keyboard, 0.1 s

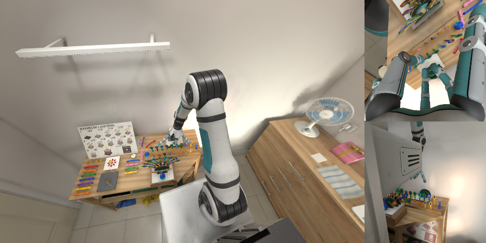R -65 778 513, -23 97 -7, -20 3 98, 22, tips 0 -19 146, 109 -35 133, 11 15 146, -11 16 147, -113 -36 129. Base. Camera 1037, 0 74 67, 100 0 0

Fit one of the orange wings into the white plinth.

> d6 f14 w2 i1 l3
